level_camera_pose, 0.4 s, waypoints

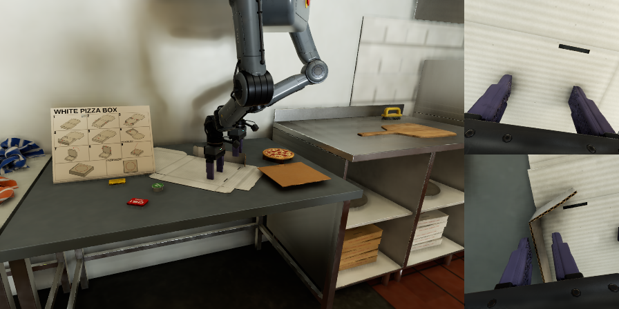R 33 406 1258, 0 100 0, -39 0 -92, 30. L -61 446 1106, 0 100 0, -39 0 -92, 80. Base. Camera 461, 1 31 95, 100 -2 0
R508601565500600500461500408030 L485612526500600500461500408080 B500500500

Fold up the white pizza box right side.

R508610565500600500461500408030 L485613526500600500461500408080
